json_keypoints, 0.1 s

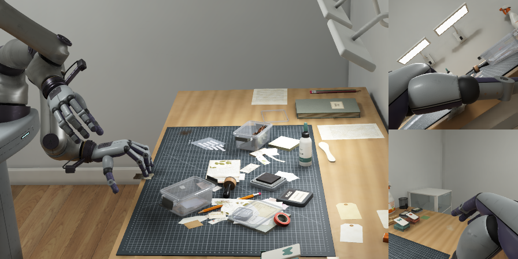R 602 -299 970, 68 -9 -73, 28 -89 37, 106, tips 16 -12 136, 28 115 137, 6 116 138, -18 116 134. L 603 -61 745, 65 16 -74, -72 -17 -67, 38, tips 113 -13 94, 24 -64 137, 5 -71 138, -15 -81 134. Camera 1325 -1566 1502, -32 88 -35, 94 33 -6
{"right": {"points": [521.0, -288.3, 1057.6, 585.1, -243.5, 947.0, 619.8, -355.0, 993.2], "thumb": [16.4, -12.2, 135.7], "index": [28.4, 114.7, 137.3], "middle": [5.5, 115.8, 137.9], "ring": [-17.6, 115.8, 133.9]}, "left": {"points": [524.6, -80.3, 834.3, 581.6, -66.3, 725.6, 623.8, -56.2, 764.8], "thumb": [113.0, -12.7, 94.2], "index": [23.6, -64.4, 137.4], "middle": [5.5, -70.9, 138.0], "ring": [-14.5, -81.3, 133.8]}}

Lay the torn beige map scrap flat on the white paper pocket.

{"right": {"points": [521.4, -288.0, 1057.5, 585.5, -243.2, 947.0, 620.2, -354.7, 993.2]}, "left": {"points": [525.3, -80.0, 830.2, 582.1, -65.3, 721.8, 622.7, -55.9, 758.7], "thumb": [111.1, -12.0, 96.3], "index": [23.1, -58.8, 137.1], "middle": [5.5, -70.8, 138.0], "ring": [-14.9, -81.2, 133.7]}}
